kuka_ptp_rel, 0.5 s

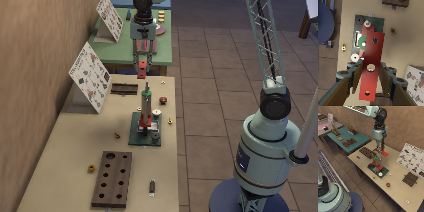R joints 29 17 103 -1 59 -103, 613 -323 367, 1 -2 -100, 96 -27 2, 39. Torso joints 26. Base. Camera 932 1166 1185, -22 -79 -57, -97 24 4

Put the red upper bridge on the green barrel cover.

PTP_REL {A1 -3.26, A2 -1.90, A3 4.73, A4 -0.01, A5 -2.83, A6 3.26}
GRIP(29.8)
